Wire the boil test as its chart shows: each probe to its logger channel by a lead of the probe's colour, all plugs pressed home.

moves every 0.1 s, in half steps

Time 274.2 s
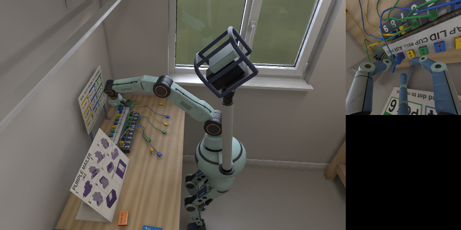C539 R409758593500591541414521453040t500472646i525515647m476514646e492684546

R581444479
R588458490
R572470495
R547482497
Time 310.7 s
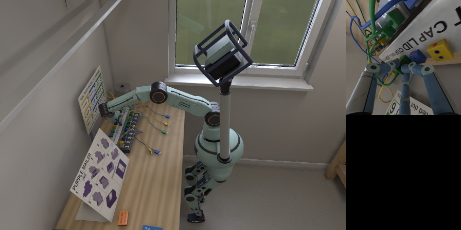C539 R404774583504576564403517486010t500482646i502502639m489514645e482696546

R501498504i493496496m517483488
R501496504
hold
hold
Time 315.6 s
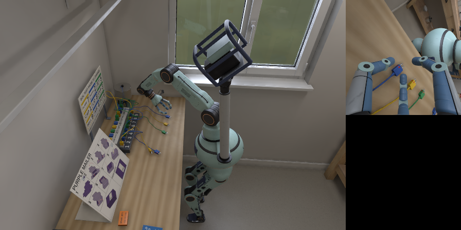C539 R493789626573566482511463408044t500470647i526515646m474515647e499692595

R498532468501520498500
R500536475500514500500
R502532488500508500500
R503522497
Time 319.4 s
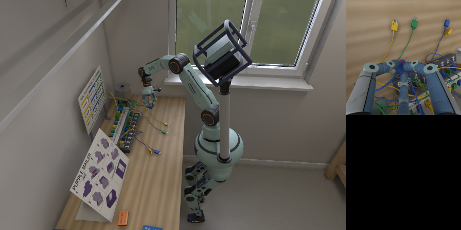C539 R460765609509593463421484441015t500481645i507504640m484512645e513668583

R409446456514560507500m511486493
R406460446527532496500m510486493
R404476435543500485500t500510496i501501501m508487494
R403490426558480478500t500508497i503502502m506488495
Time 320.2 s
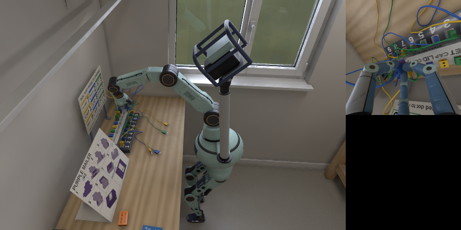C539 R423755585512595529415525454014t500480646i506503640m484511645e496675554

R417522433564488511500
R433540449545492509500
R455552470526496505500
R475552485
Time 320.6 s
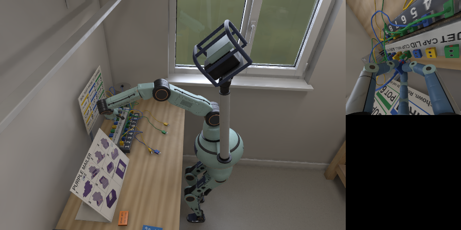C539 R406762572504576565415538462014t500480646i505503639m484511645e486691541

R491534497t501510495i501501501m508486494
R498520499t501507497i506504503m502490497
R500508500499498502500t501505498i508505504m501493498
Ri507504504
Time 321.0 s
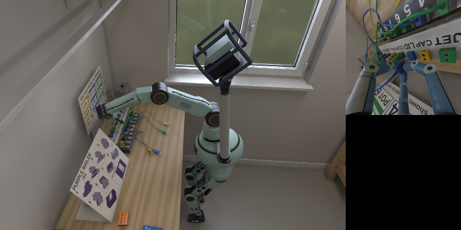C539 R404767572503575566415537462018t500480646i509505641m482511646e484694540

hold
hold
R499504502502500501500
R499508502503502503500
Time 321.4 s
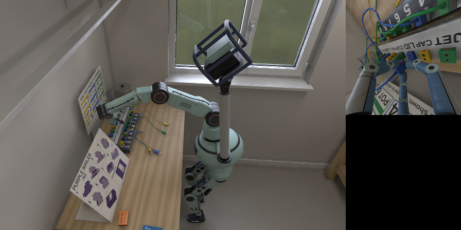C539 R404767572503575566415537462021t500480646i513507644m481511646e484694540

R498512499503502503500
R498510499503502503500
R498510499
R500508500t500504498m505494497
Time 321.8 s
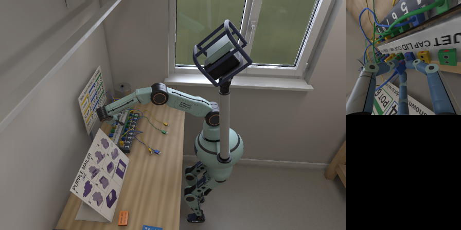C539 R404769572502574568414536464021t500480646i513507644m481511646e484695540

R500508500
R500508500
R500508500
R500508500
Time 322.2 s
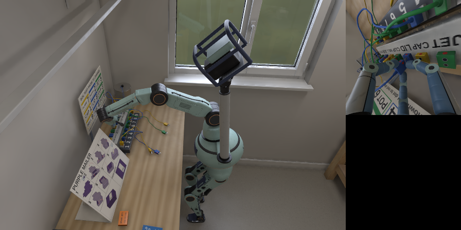C539 R404771572502574568414536464021t500480645i513507644m481510646e483696540

hold
R500504500i499499499m507494497
Rt500506498i497499498m509494496
Rt500508497i496498497m511493495
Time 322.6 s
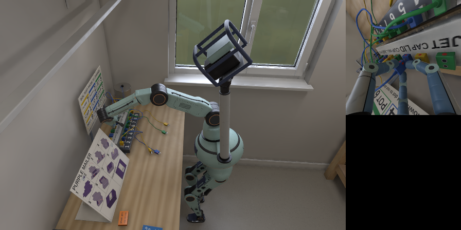C539 R404771572502574568414536464021t500480645i512507644m481510646e483696540

Rt500511496i493496496m514491493
R501510503t500514494i490494495m519488490
R501516503t500514493i491494494m519486488
R499522502t500515493i493496496m520485488
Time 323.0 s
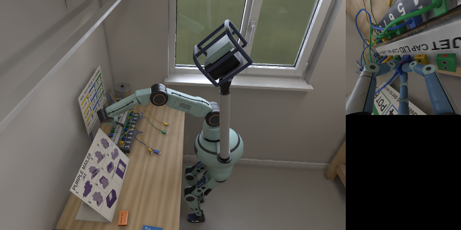C539 R404772572502573568414536464012t500482645i503502638m483512646e483696540

R499524502t500514494
R499526502i499500500
R499524502
R500520500
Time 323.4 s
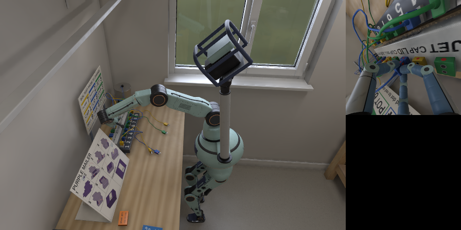C539 R404774572502573568414536464010t500482645i500500636m482511645e482697540

R499520502498500499500m521488488
R499518502
hold
R499516502
R499510502
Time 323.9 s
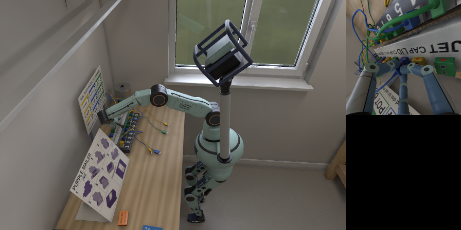C539 R404774572502573568414535464010t500482645i500500636m483511645e482697540

R499502502
R499500502
R499498502
Ri499499500m519486489
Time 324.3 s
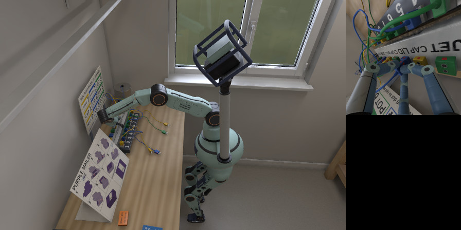C539 R404774572502574568414535464010t500483645i501501637m484513645e483697540

R498498499
hold
hold
R500504500t500513494m518485489
R500508500t500509496i500499500m513489493
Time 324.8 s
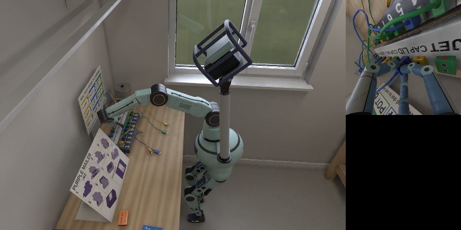C539 R404774572502574568414535464010t500483645i500501637m483512646e483697540

Rt500503499i501500500m505496498
R499508502t500499500i501501501m500501500
Rt500497500i503502501m498502500
R499506502t500495500i505503501m496503500
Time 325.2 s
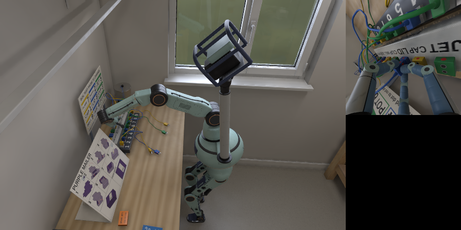C539 R404774572502574568414535464013t500480646i501501638m482514646e483697540

Rt500493500i514508505m493502500
Rt500492501i519510508m495501501
Rt500496501i524513510m498499501
R501504498498500499500i527515510m499499501
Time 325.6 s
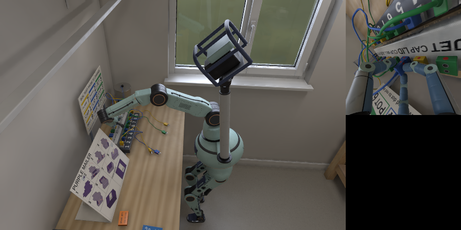C539 R404774573502574568414535464026t500472646i507504640m476515647e483697540

R501500498485500499500i529516509m500499500
R499494496470500500500i531517508
R500486494461500501500i529517506
R499478489461500501500i524515504
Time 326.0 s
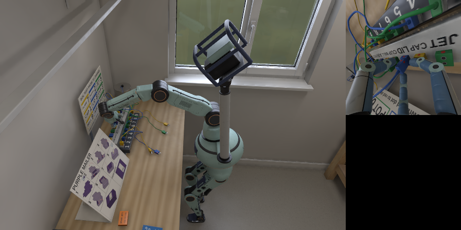C539 R404772572501585553414528458038t500473647i524513646m476514647e485692544

R498474480474500502500i521513503
R500474477t500497500i513508500m497501500
R504456463i492496499
R517438451497498497500i485491498
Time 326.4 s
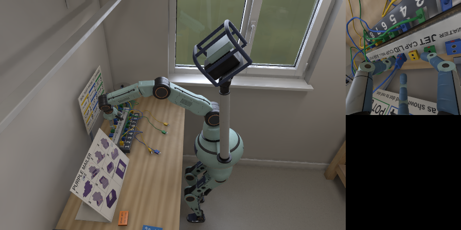C539 R404765566501590543413522455056t500471647i543525649m475515647e488687544

R545440448489490490500i483490498
R573456453477482481500
R595474459464474475500
R611490460454466469500
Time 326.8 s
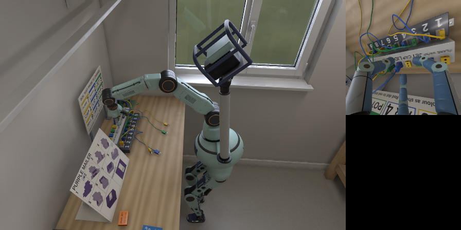C539 R418755555507595529423524441045t500470647i527515647m474515647e498674544

R617500462447464469500
R614510463444468472500
R602534468441472475500
R588560471440478477500
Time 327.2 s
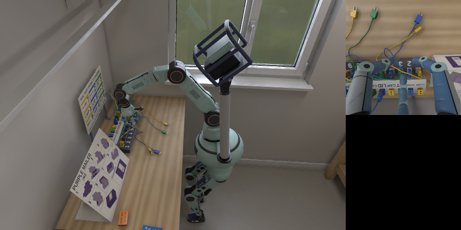C539 R443758546523597495444508417045t500470647i526515647m474515647e508664550

R576584476438484478500
R570598480439490481500
R575596479441496486500
R576582477451502489500
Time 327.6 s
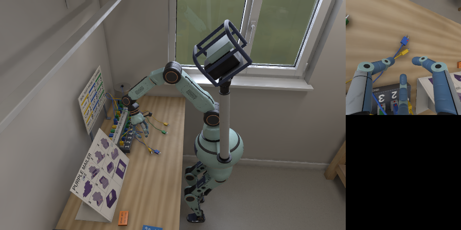C539 R459777540537583458452478415045t500470647i526515647m473515647e502670557

R562558481467502493500
R543536487482502496500
R521514495492502499500
hold
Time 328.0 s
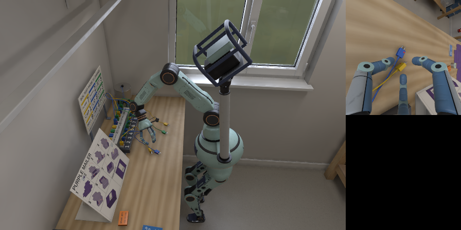C539 R469786537539573444449466421045t500470647i526515647m473515647e499673560

hold
hold
R501506496494502511500t500505500i495497500m505497500
R503512491488504523500
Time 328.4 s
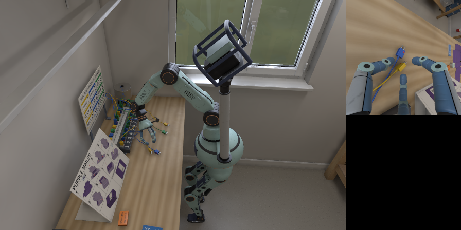C539 R469786536536573442450463422043t500471647i526515647m474515647e499673561

R508516488480506533500t500505500i495497500
R509518486476508538500t500505500i495497500m505497500
R507520486476510540500t500503499i496498498m504498498
R506522487477508535500t500507497i491495496m510495496
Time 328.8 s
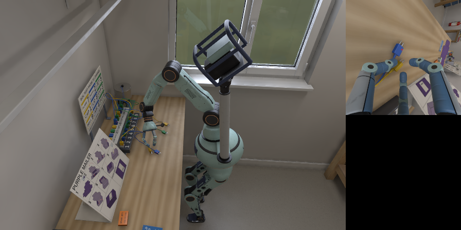C539 R470790533514569429459438432029t500477647i520511647m480511647e502671564

R505520493486504523500t500503499i496498498m504498498
R501518498t500506498i492495497m508496497
R501516498t500509497i489494495m510494495
R501514498501500498500t500499501i501501501m499500501
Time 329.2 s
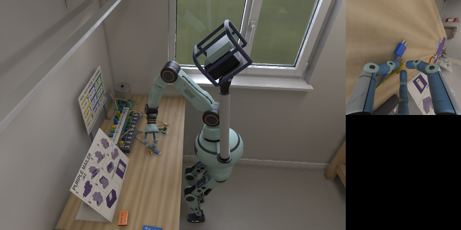C539 R470794532506565424465431437012t500484644i511506643m489507643e500674567

Rt500495503i507504504m493504504
hold
R495500496m493504503
R487502494499500502500m495502502
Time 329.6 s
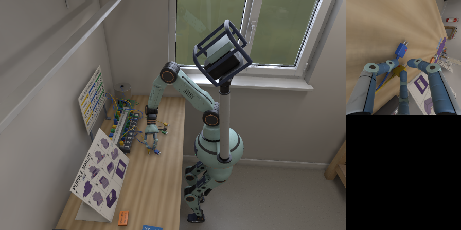C539 R470795532506565425464431437024t500479647i517510647m484511646e499675566

R486502493
R486502491m495500502
R486502491504500495500
R486504493506502487500
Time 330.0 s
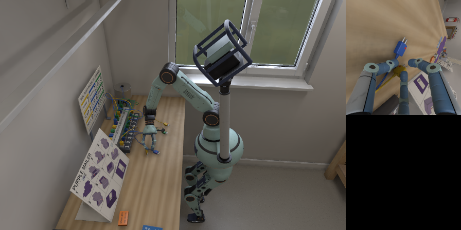C539 R467795530506565425465431437025t500479647i518510647m483512646e498676565

R484506492511500481500m494499501
R484508490515500475500
R484508490517500470500m490499503
R487510489520500467500
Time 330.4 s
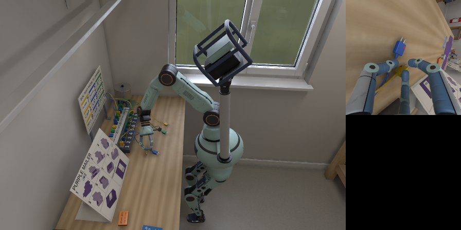C539 R464795529518570431453445431022t500479647i518510647m490512643e496677562

R487514489521500465500m485501506
R489518490520500467500t500506500i495497500m489497506
R493516491514500477500m491497506
R498514493t500506500m490496507
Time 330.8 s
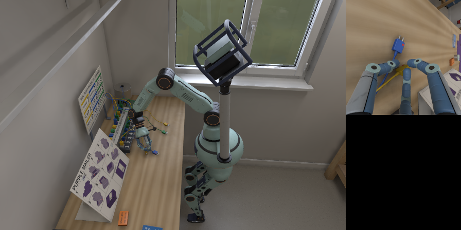C539 R462796528533573440443464426014t500483647i515509647m499510639e492681558

Rt500506500i495497500m489497508
Rt500506500i495497500m488497508
Rt500506500i494497500m489496508
Rt500506500i493497499m489496507
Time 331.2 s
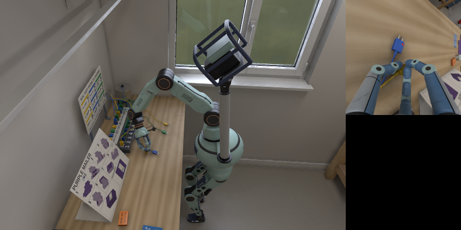C539 R462796528533573441443465425006t500490647i513506648m503509640e492681558

Rt500506499i492497498m490496507
Ri490497498m490495507
Rt500503500
Rt500501500m491495506
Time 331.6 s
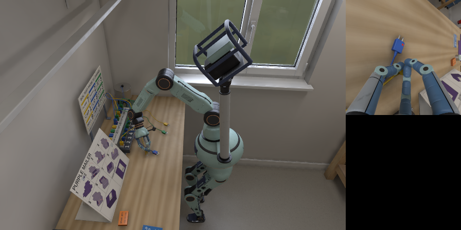C539 R462796528533573441443465425003t500494647i514503650m505507641e492681558

Rm491495506
Rt500506497i484496493m493495503
Rt500511494i478492488m498492499
R501508496t500514492i474491485m501490496
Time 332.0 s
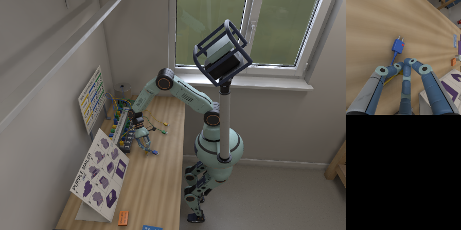C539 R462796528533573441443465425002t500494647i514502650m506506641e492681558

R501504496t500512493i477491486m502492497
Rt500503496i485498491m495496501
Rt500487500i500508497m483504505
Rt500476501i512515498m473509506
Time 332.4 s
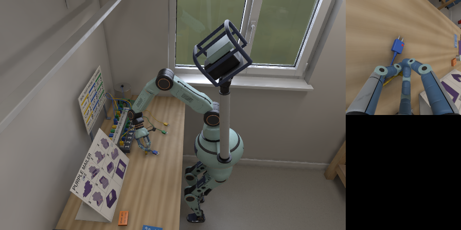C539 R462797527534573441443466425001t500494645i512499647m504506640e492681557

Rt500479501i513515499m471510507
Rt500486501m468510508
Rm467510508
Rm464509508
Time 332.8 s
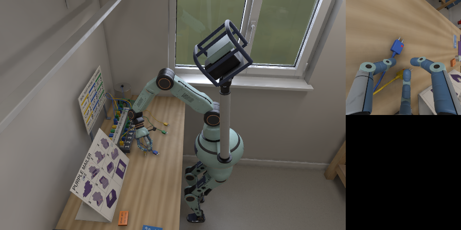C539 R463796527534573441443465425029t500473647i524513646m495513639e492681557

Rm462509508
R498510499501500498500m461507508
R496508501t500497500i502501501m456508508
R494500500m454508508
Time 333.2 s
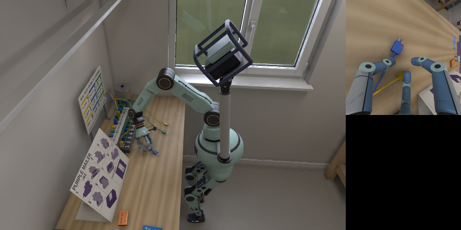C539 R463795527534573441444465425035t500472647i525514646m489517640e493680557

R494488498i501501500m452508507
R496476499m455505505
R496468499m459502502
R498468499m474497499
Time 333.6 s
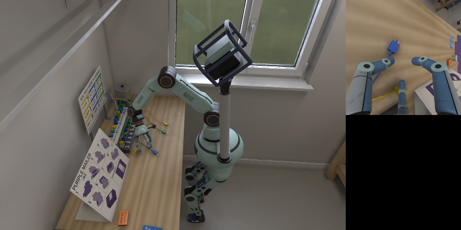C539 R462790527534573441444465425063t500470647i526515646m446523649e495677557

R500470500m517493500
R502482501m531492500
Rm531493499
Rm519497498
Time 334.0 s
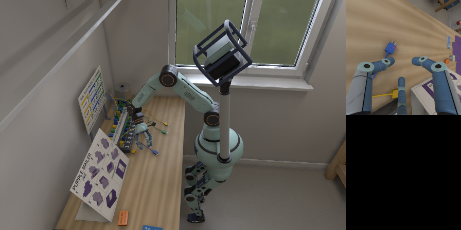C539 R462786527534573441443466425050t500469647i526515646m465516648e497675557

hold
R500498500
hold
R500500500
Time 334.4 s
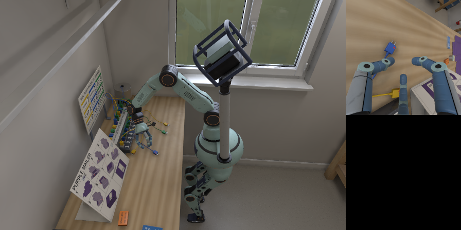C539 R462785527534573441443466425044t500469647i526515646m473515647e497675557

R506504506496500499500
R514508513491500495500
R519508519489500494500
R518508517489500494500
